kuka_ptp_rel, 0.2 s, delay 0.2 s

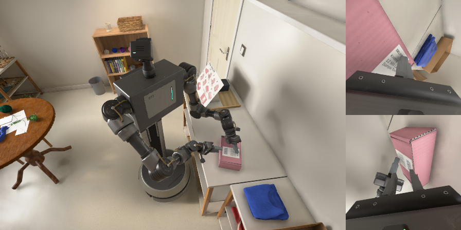R joints 57 -1 -123 89 28 -41 -14, 445 205 120, 52 75 -39, -35 -23 -91, 33. L joints 3 10 15 107 -60 -59 -51, 530 301 92, 65 -16 -74, 72 -17 67, 0. Torso joints 842. Base. Camera 737 -404 1127, -54 43 -72, 66 75 -5

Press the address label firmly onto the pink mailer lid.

R: PTP_REL {A1 0.19, A2 5.79, A3 1.41, A4 8.46, A5 2.07, A6 -1.46, A7 -5.88}
R: GRIP(50.3)
L: PTP_REL {A1 -2.12, A2 -0.97, A3 -0.74, A4 1.03, A5 3.27, A6 -0.13, A7 -2.78}
